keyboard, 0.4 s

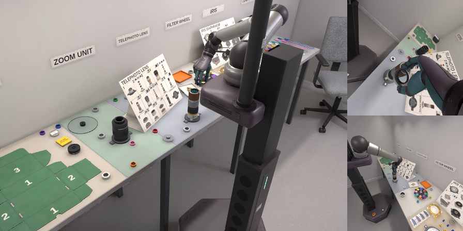R 184 838 1540, 0 100 0, -62 0 -79, 51, tips 15 13 124, 24 80 125, 6 79 125, -10 42 56, -22 42 51. Base. Camera 1056, 2 57 82, 100 -3 0

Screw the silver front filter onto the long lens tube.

> a29 f3 s24 q16 x15
